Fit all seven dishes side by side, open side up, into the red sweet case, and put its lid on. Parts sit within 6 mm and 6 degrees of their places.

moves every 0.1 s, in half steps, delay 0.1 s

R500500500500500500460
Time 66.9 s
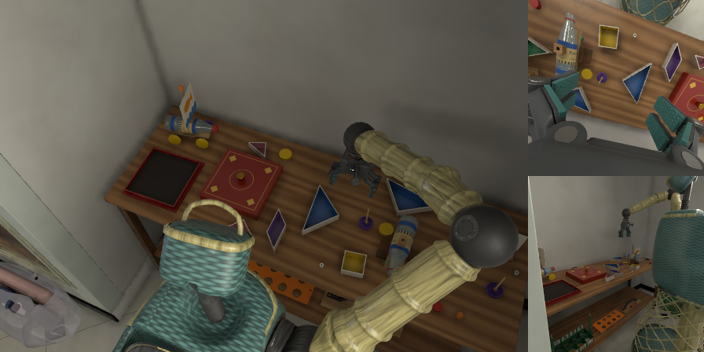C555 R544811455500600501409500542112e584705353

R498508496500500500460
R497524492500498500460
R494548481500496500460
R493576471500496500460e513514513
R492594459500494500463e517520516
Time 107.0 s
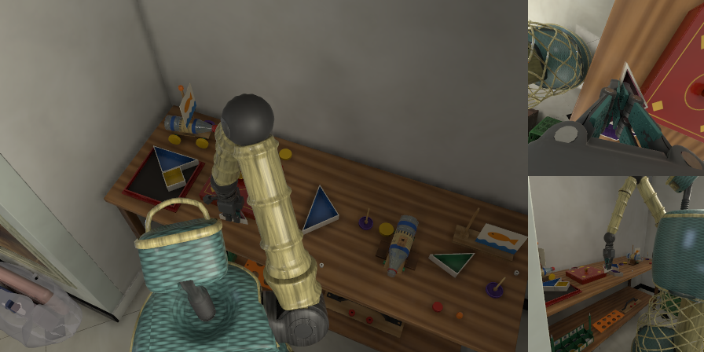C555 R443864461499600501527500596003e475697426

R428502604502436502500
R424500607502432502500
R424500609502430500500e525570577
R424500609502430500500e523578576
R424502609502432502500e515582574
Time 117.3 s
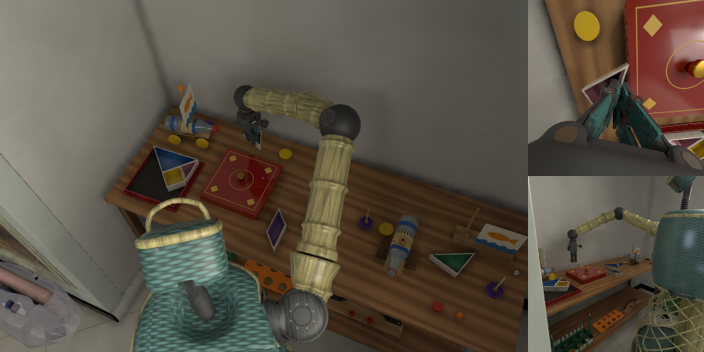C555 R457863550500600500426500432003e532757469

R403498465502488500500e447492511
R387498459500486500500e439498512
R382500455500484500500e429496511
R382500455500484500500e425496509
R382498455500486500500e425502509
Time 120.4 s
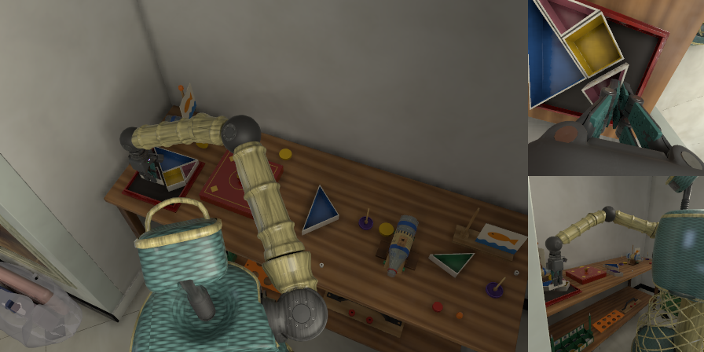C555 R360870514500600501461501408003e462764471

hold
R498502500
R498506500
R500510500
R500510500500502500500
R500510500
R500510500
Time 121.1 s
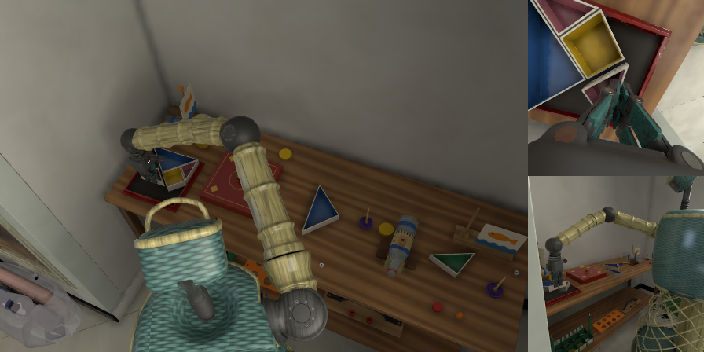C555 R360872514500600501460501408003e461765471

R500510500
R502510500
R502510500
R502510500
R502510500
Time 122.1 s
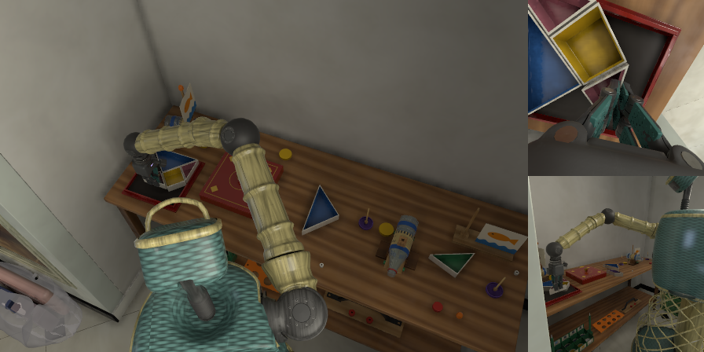C555 R361878514500600501460501408003e460768472

R502510500
R502510500
R500510500
R500508500
hold
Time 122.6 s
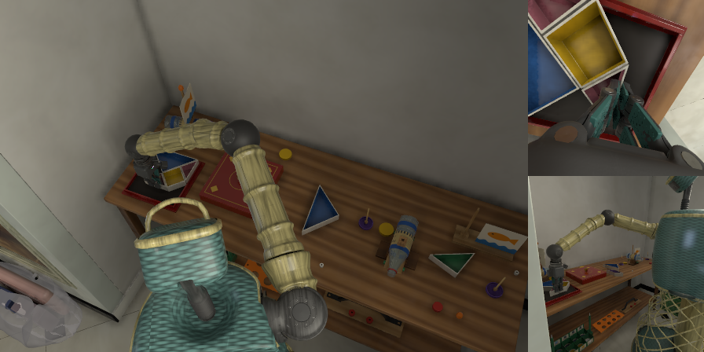C555 R361881514500600501460501408003e460771472

hold
R500500500500500500510
R500500500500500500506
hold
hold
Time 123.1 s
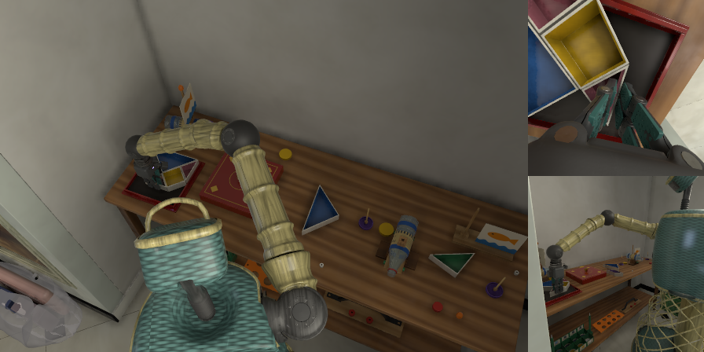C555 R361881514500600501460501408011e460771472

R500498498
R500476500
R500450500500500500508
R511436495500504500500e521458494
R523440488500510500500e533454495
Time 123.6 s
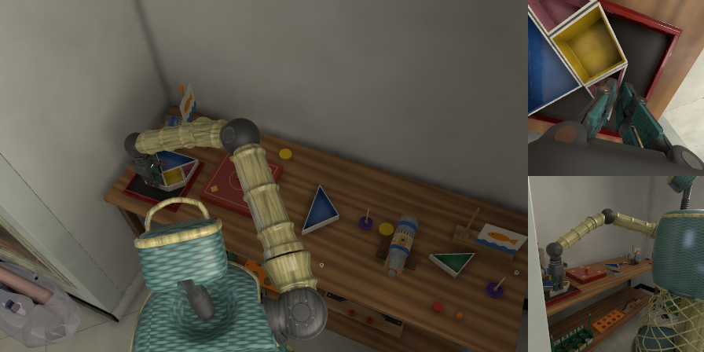C555 R361876514500600501460501408012e461767471

R548462478500518500500e547450496
R569486466500528500500e557446495
R594498459498538500500e571440493
R611500450498544500500e580434487
R619500447498548498500e582432482
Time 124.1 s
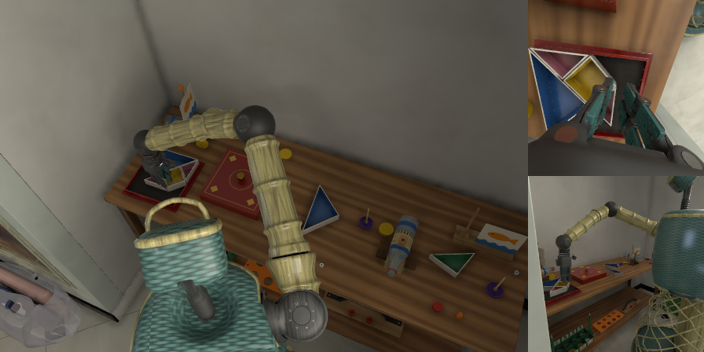C555 R376868507500600501441501419020e475752470

R620498445498548498500e578434477
R619500447498548500500e575434471
R619500447498550500500e571436466
R619500447498550500500e566438462
R620500445498548498500e562440460
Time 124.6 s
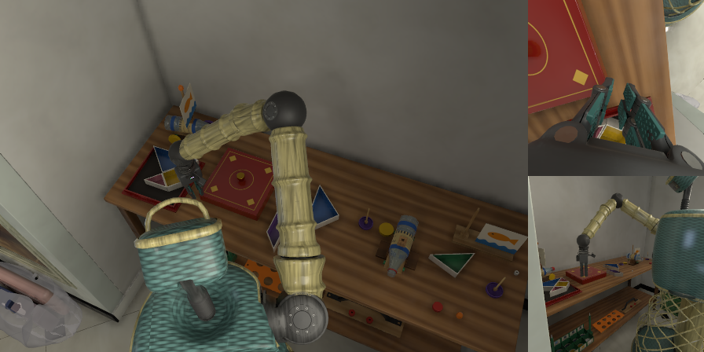C555 R408868493500600501412500453020e496734463

R620500445498548498500e558442455
R619500447498550500500e555442453
R619500447500550500500e551444450
R620498445500548498500e545448448
R617500447498548498500e541452448
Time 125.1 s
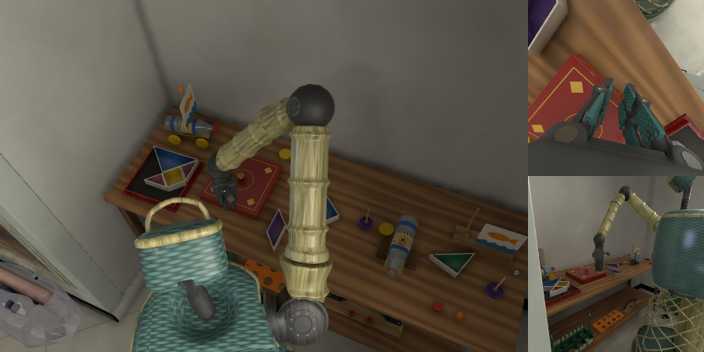C555 R438868480499600501400499493020e512717450

R615500448498548498500e535454449
R603510453498542498500e522464460
R586522460500534498500e502478474
R561528473500524498500e487490493
R538526483498516498500e478498504
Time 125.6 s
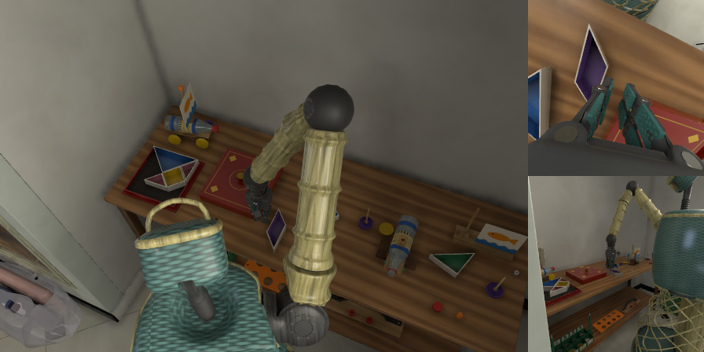C555 R470870465499600501407499537020e519707438

R517518492498508498500e479502506
R504508498
hold
hold
hold
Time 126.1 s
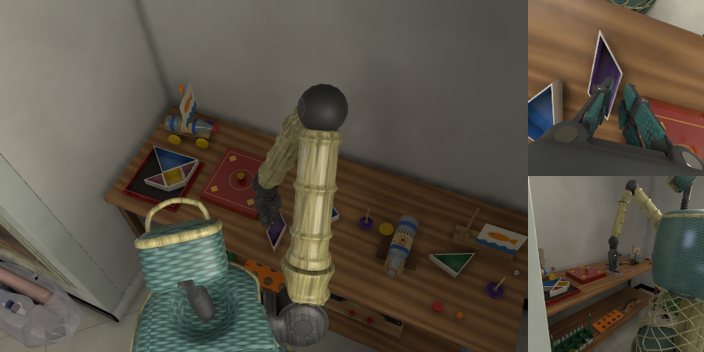C555 R475874463500600500410500544020e516707439

hold
R498514502500498502500
R498530504
R500536502
R500534500
R500524500
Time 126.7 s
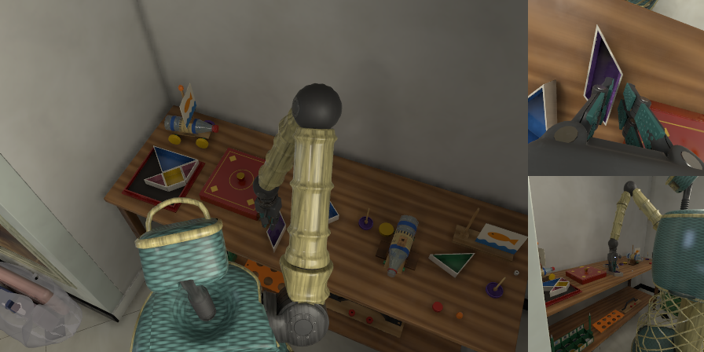C555 R475879464499600500410499543020e512710443

R500516500
R500508500e497506508
Re506504505
R498500500
R498500500500500500480
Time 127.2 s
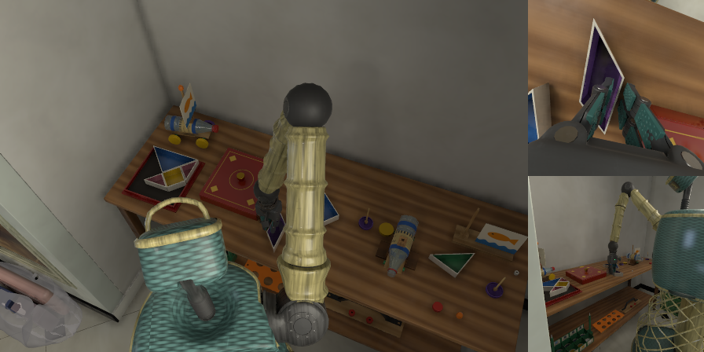C555 R475884464499600500410499543020e508712446

hold
hold
hold
hold
hold
R500480500
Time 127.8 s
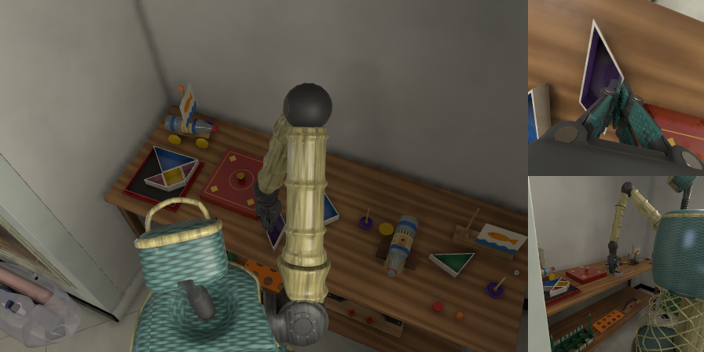C555 R475884464499600500410499543003e508712446

R500458500
R500432498
R498418498
R486426503498494500500e573478455
R469448509498488500500e544496480
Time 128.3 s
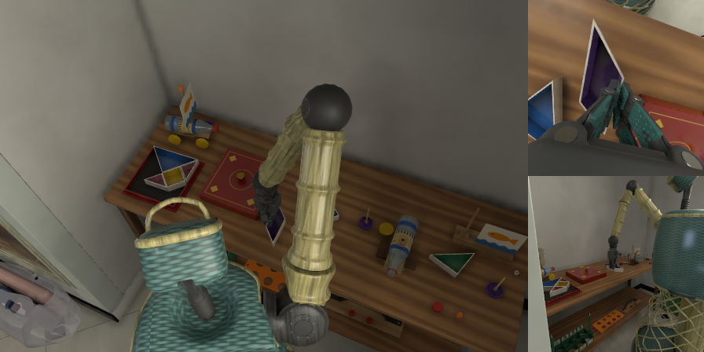C555 R475870464499600500410499543003e521705436

R444476519500480500500e503510508
R419494527500472500500e473524534
R392500534500462500500e455534550
R374500540500454500500e446542557
R368500542500452500500e440548559
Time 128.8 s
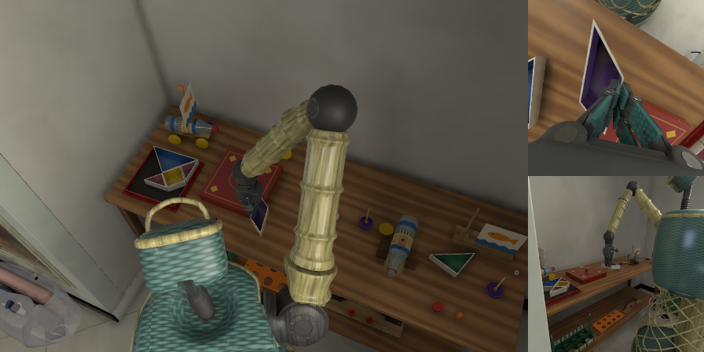C555 R460863468500600499403500526003e520708440

R365500544500452502500e439550555
R365500544502452502500e435552552
R366500542502452502500e431556550
R366500542502452502500e427558547
R366500542502452502500e426560543
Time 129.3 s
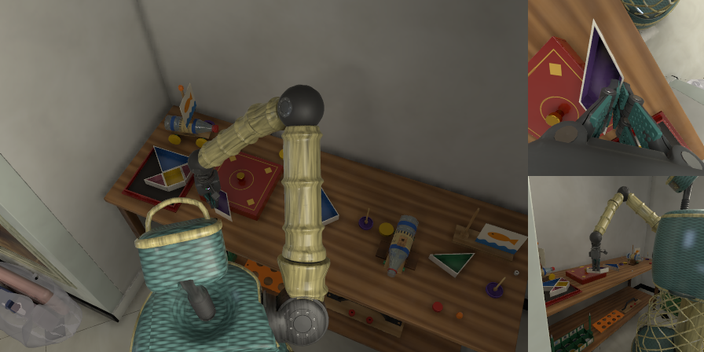C555 R420863481501600499403501476003e502722455

R366500542502452502500e422564539
R368500542502452500500e417566532
R367500544502452500500e413568528
R367500544502452502500e411570524
R367502544502452502500e408572518
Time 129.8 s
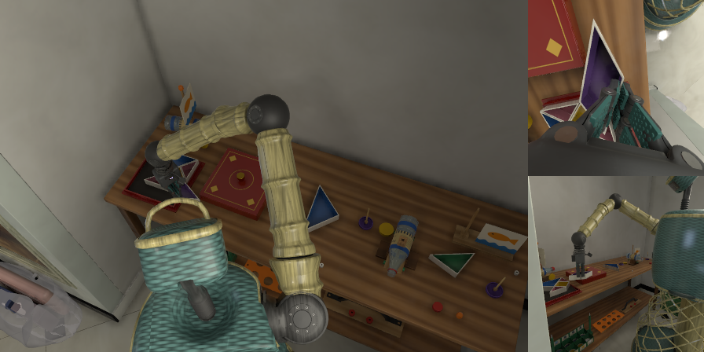C555 R384863492501600500423501436003e480740465

R372504542502454502500e405572509
R384514537504458502500e409572506
R403524529504466502500e421570503
R434530522504476500500
R460528514504486500500
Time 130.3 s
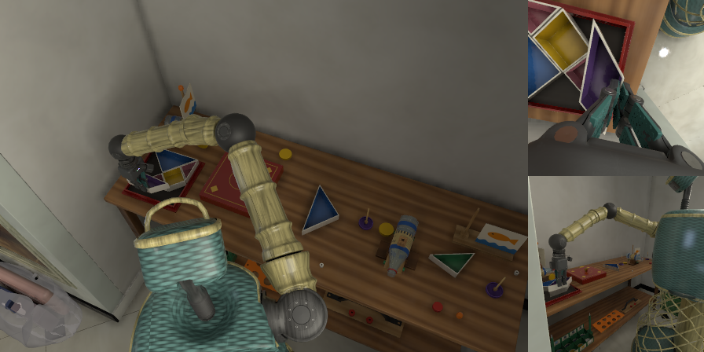C555 R352866502500600500455500411003e456761468

R481516506502492502500
hold
R502500500
hold
hold
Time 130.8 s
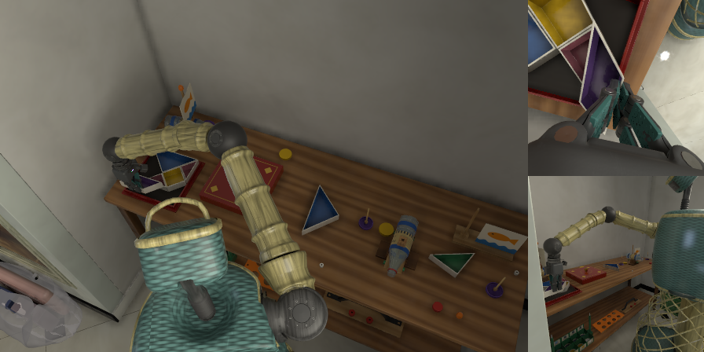C555 R346870504499600501461501408003e451766468

hold
R502500502500502498500
R504504502
R506508503
R506508505500502498500
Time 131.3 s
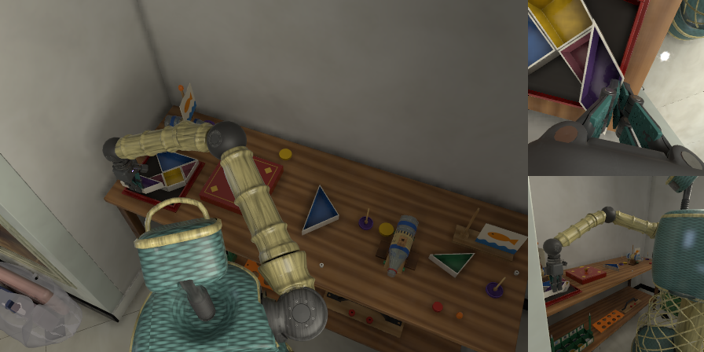C555 R346871504500600501460501408003e451766468

R504508502
R500510500
R500512500
R502510502
R502508504
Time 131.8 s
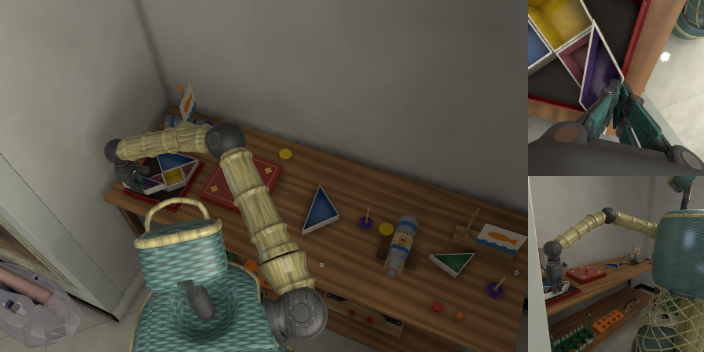C555 R347874504501600501460501408003e450768468

R502508504
R502510502
R502510502
R500508502
R500508500
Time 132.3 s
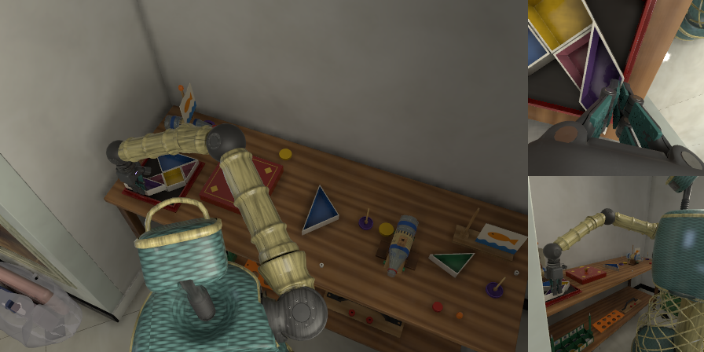C555 R348877505501600501460501408003e450769468

R500510498
R500510498
R500510500e502512504
R500510500
R500510500
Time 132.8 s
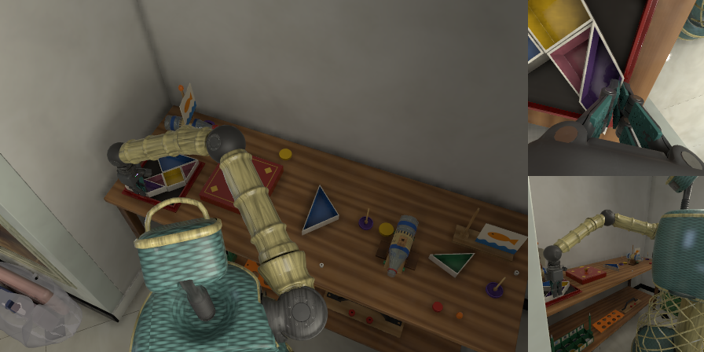C555 R348879505501600501460501409003e450771469

R500508498
R500504498
hold
hold
R500500500500500500514
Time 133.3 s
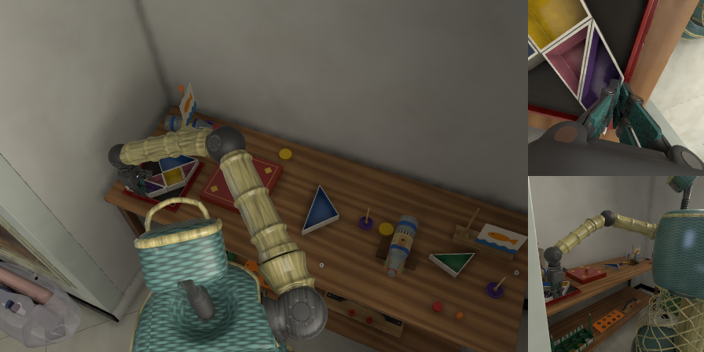C555 R348881505501600501460501408003e450773469

hold
hold
hold
R500492500
R500472500
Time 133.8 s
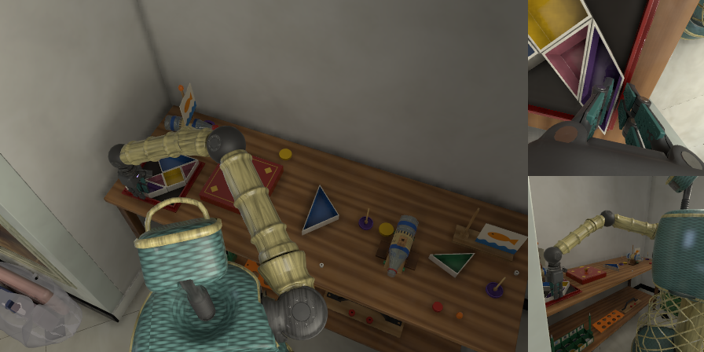C555 R348881505501600501460501408020e450773469

R504446500
R516416503e526450496
R535396511e546438498
R561390518e568428498
R584398526e586432502
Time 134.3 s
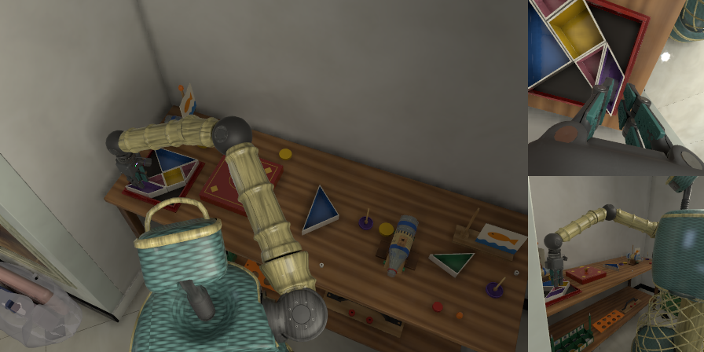C555 R353861507501600501460502408020e456762468

R606422532e600444505
R619452535e608460506
R627478538e608476508
R621500537e598488507
R606514532e584498506
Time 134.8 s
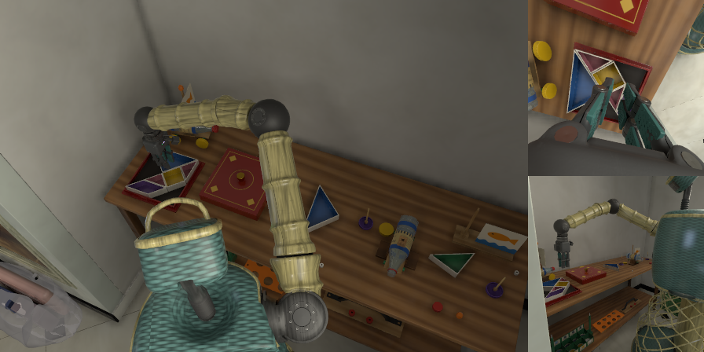C555 R383846516500600501460501408020e483748469

R582522524e564506506
R555524515
R531520509
R512510503
hold
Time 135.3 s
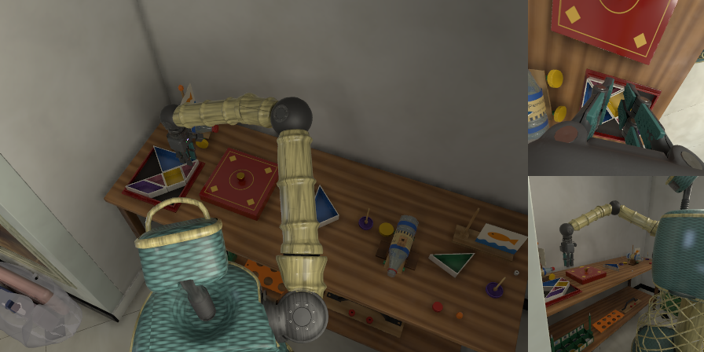C555 R400852521501600501460501408020e498748470

hold
hold
B500500499
B500500494
B500500485
B500500475
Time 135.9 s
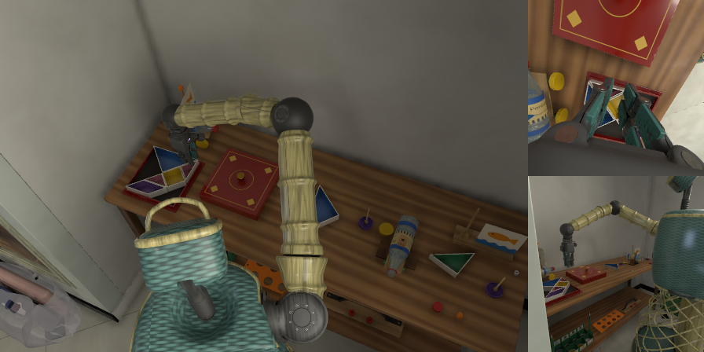C555 R402852522501600501459501409020e499748470

R504500500 B500500466
B500500458
B500500451
B500500444
R502498500 B500500437
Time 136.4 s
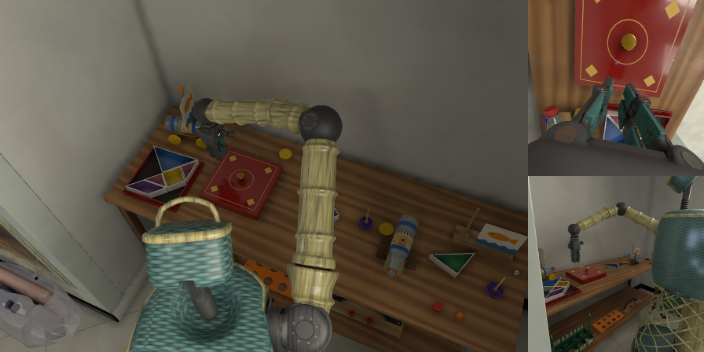C555 R432852526501600501445501416020e518748461

B500500431
B500500427
R500500498 B500500423
B500500421
B500500419
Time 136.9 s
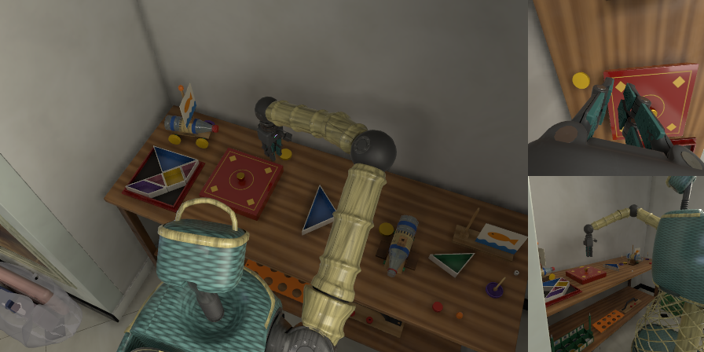C555 R486852522501600500425501434020e550748437

B500500419
R500498500 B500500419
B500500421
B500500424
B500500428
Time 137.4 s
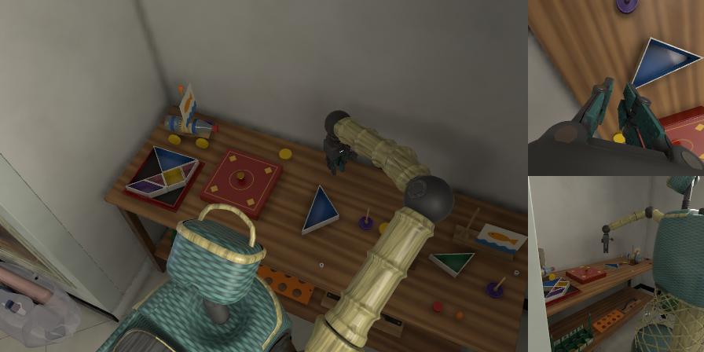C555 R537852503501600500409501458020e577748400

R498500500 B500500432
B500500438
B500500445
R498500502 B500500452
B500500460
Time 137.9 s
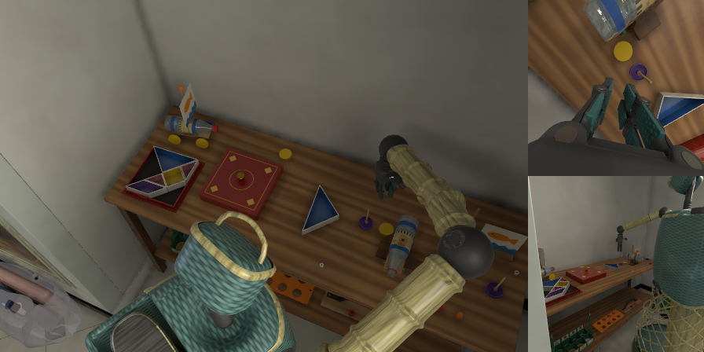C555 R579852473501600500401501483020e590748365

R498500502 B500500468
B500500477
R498498502 B500500486
R496498504
R498500504
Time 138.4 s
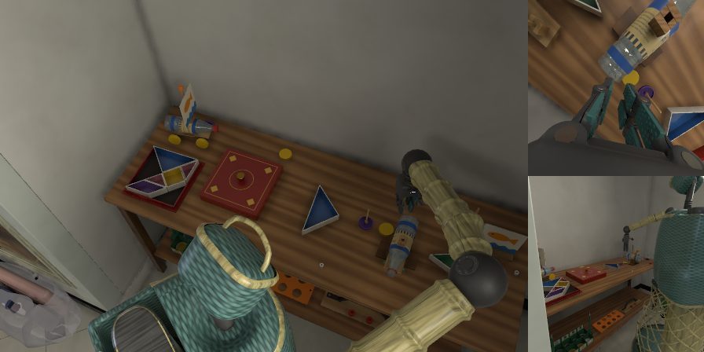C555 R591852460501600500400501492020e593748349

hold
hold
hold
R507500493500504500500
R520500482500510500500
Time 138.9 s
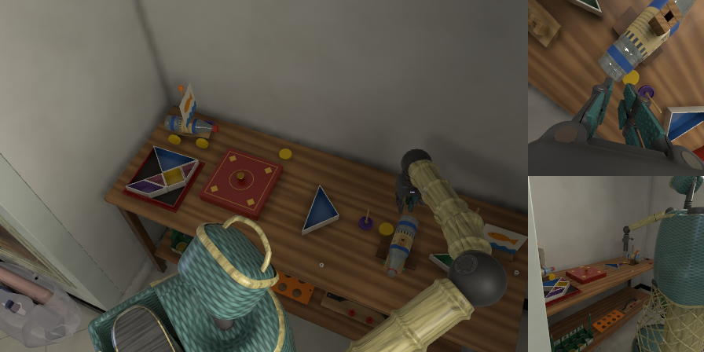C555 R591852460501600500400501492020e593748350

R538498463500520500500
R555500449500530500500e518492453
R570500434500538500500e524492440
R582504421500544500500e522490432
R586512418500546500500e522494432
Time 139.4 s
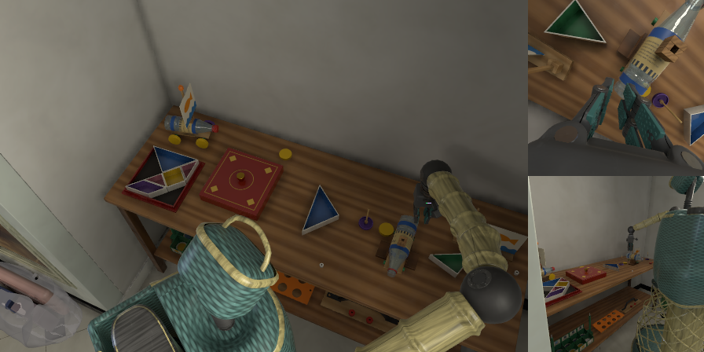C555 R605852447501600500402501519020e597746340

R588524418500548500500e522502438
R588548420500548500500e523514446
R584568421500546500500e524526454
R575576429500540500500e523530464
R564570440500534500500e521530474
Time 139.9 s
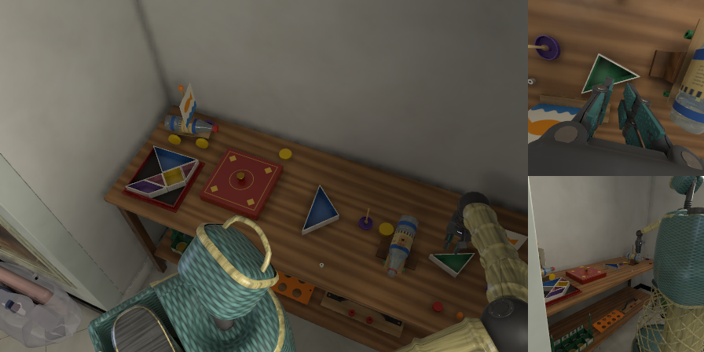C555 R629864425500600500419500559020e603749324

R542554458500524500500e515526485
R524534476500514498500e509516493
R509514491
R502504498
hold
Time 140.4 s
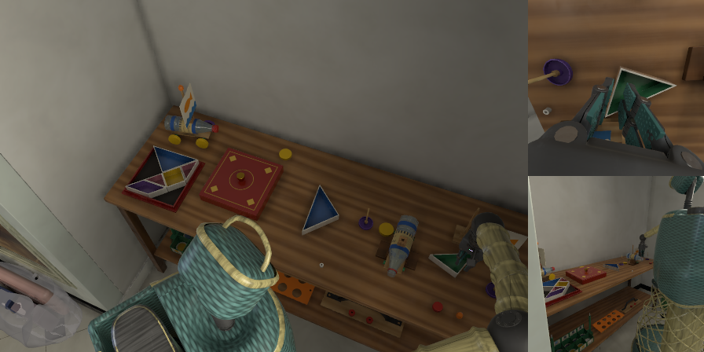C555 R638875417500600500430500571020e607754319

hold
R498500502
hold
hold
hold
R498510496
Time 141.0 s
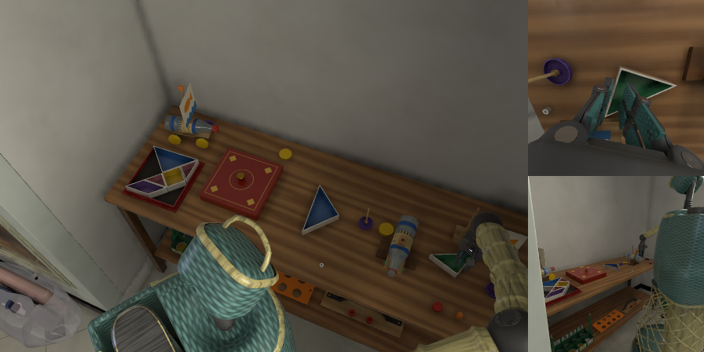C555 R638875417501600500430500571020e607754319

R499522494500502502500
R498530496
R500532498500500500500
R500524500
R500516502
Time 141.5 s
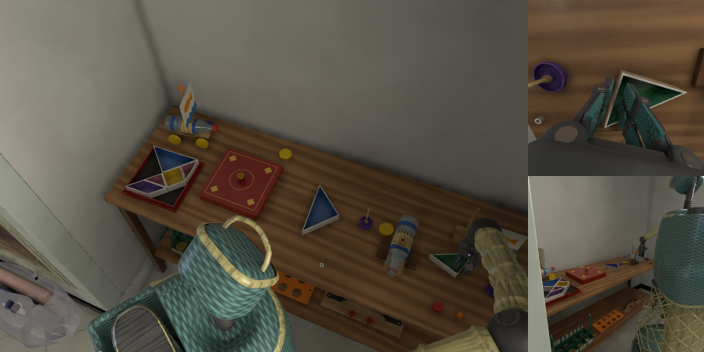C555 R637882416500600500430500571020e608757321

hold
R498504500
R498500500500500500480
hold
hold
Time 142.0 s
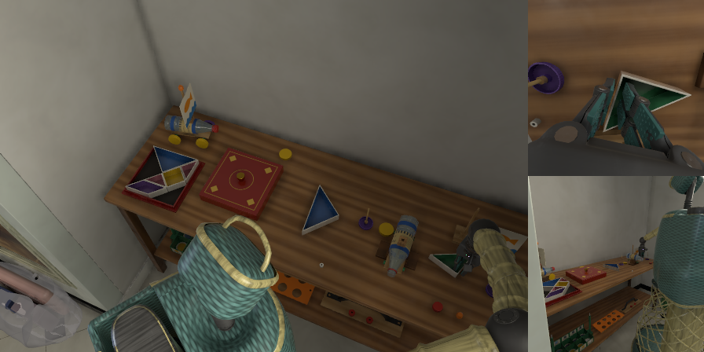C555 R637883416500600500430500571017e608758321

hold
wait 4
R500500498
hold
hold
hold
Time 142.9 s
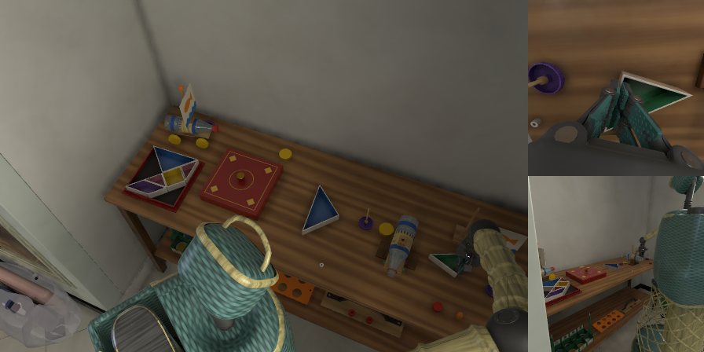C555 R637883416500600500430500571003e608758321

R500478500
R500452500e496478484
R500420500e490464475
R498396500e484450472
R484386503e479440472
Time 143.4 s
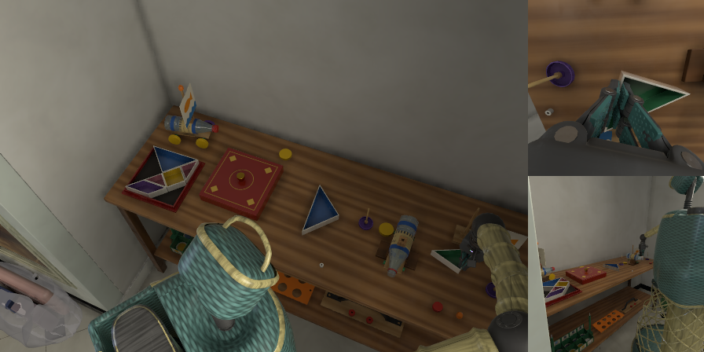C555 R638871416500600500430500571003e607754318

R465386505e474436476
R439388512e467430485
R417390524e462428494
R412412542e462442517
R420440561e468464541
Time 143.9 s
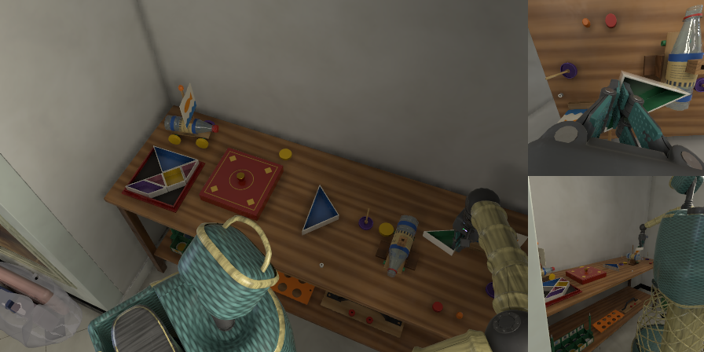C555 R623841420501600500430500571003e599735313

R446480583e480494568
R473510598e490520587
R499534600e497542594
R516544592e500552586
R520538570e502548566
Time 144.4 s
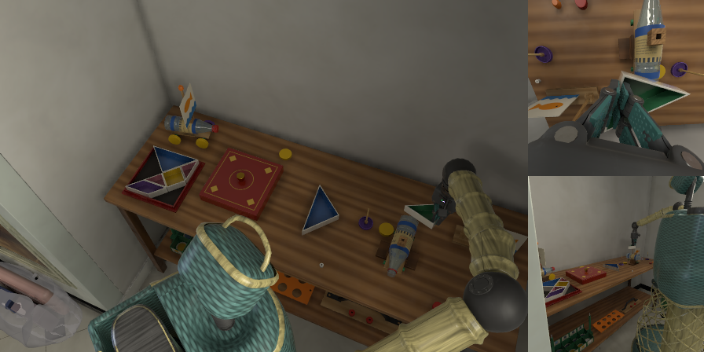C555 R614841443499600499430500571003e593735332

R516524546e502534540
R510510521
hold
hold
hold
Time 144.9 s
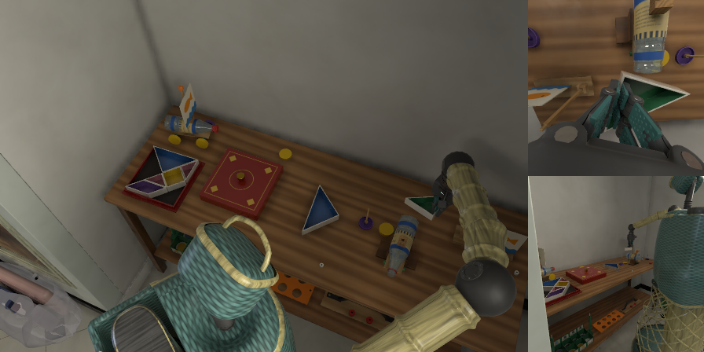C555 R617845451500600500430500571003e594743343

hold
B500500504
B500500511
B500500519
B500500527
R496500504 B500500535
